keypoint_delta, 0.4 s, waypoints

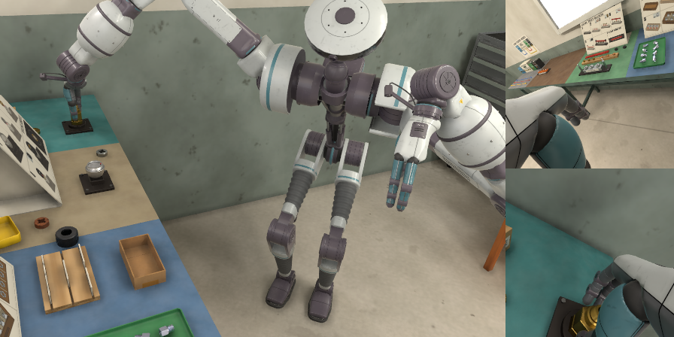R -607 807 1655, 0 100 0, -26 -1 97, 41, tips 22 26 153, 34 87 154, 9 87 155. L 395 594 948, 0 100 0, 34 0 94, 119, tips 21 14 152, 30 -130 154, 6 -130 154. Base. Camera 1675, 4 52 85, 100 -8 0

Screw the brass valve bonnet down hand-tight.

R501499501548499527449499470t500495500i500506500m500506500 L501500500500500501500500501 B500500500
